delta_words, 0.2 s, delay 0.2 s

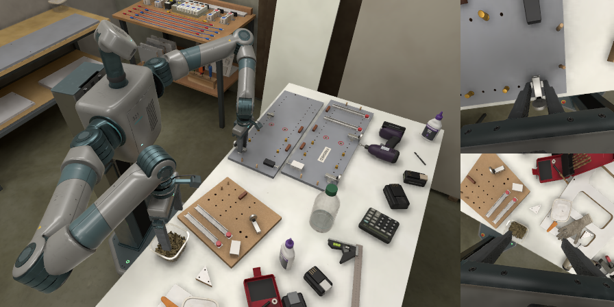R -179 806 508, 0 100 0, -13 0 -99, 122. L 37 1133 1159, -4 100 3, -53 0 -85, 30. Base. Camera 1971, -1 71 70, 100 2 0

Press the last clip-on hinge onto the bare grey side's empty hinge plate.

R left 1 L left 1 up 2 away 1 tipaway 0 open 2 B500500500
